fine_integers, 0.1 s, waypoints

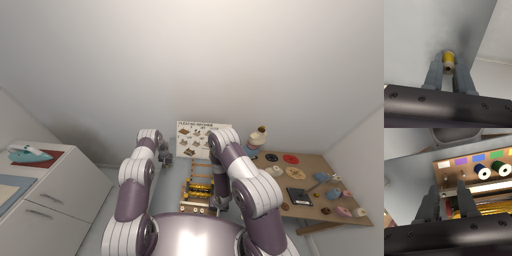R 236 -101 100, 0 2 -100, 0 100 2, 32. L 511 244 42, -1 -1 -100, 0 100 -1, 21. Base. Camera 26 10 916, 72 7 -69, 10 -100 0
23633,-10065,10029,-23,-31403,-244,3235,51126,24399,4153,-61,-31357,82,2103,0,0,0

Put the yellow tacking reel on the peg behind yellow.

28544,-15668,9537,36,-31528,-22,3236,44415,22123,6429,13,-31356,-54,1038,43,-2,0
